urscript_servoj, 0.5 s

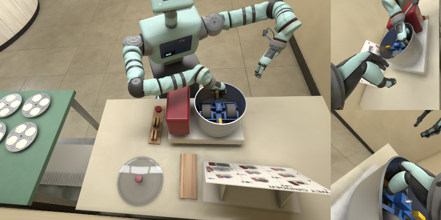R joints 103 32 -76 102 94 -62 44, 450 124 171, 0 0 -100, 34 94 0, 10, tips 12 25 104, 17 47 105, 3 48 105. L joints 67 96 -30 107 143 -85 -1, 486 304 304, 5 3 -100, -53 85 0, 37, tips 13 -14 104, 18 -64 105, 3 -64 106. Torso joints 161. Base. Camera 959 -200 985, -53 3 -84, 27 95 -13
servoj([1.8008, 0.5625, -1.3204, 1.7840, 1.6360, -1.0841, 0.7682]) # right
rq_move(224) # right
set_thumb([0.012, 0.025, 0.104]) # right
set_index([0.017, 0.047, 0.105]) # right
set_middle([0.003, 0.048, 0.105]) # right
servoj([1.1763, 1.6769, -0.5309, 1.8728, 2.4906, -1.4752, -0.0112]) # left
rq_move(138) # left
set_thumb([0.013, -0.014, 0.104]) # left
set_index([0.018, -0.064, 0.105]) # left
set_middle([0.003, -0.064, 0.106]) # left
set_torso([0.161])
set_base([0.000, 0.000, 0.0000])

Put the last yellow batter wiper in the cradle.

servoj([1.8832, 0.5984, -1.2750, 1.7831, 1.7707, -1.1383, 0.7528]) # right
rq_move(191) # right
set_thumb([0.012, 0.019, 0.104]) # right
set_index([0.017, 0.056, 0.106]) # right
set_middle([0.003, 0.056, 0.106]) # right
servoj([1.1755, 1.6783, -0.5303, 1.8738, 2.4913, -1.4742, -0.0119]) # left
rq_move(137) # left
set_middle([0.003, -0.063, 0.105]) # left
set_base([0.000, 0.000, -0.0003])
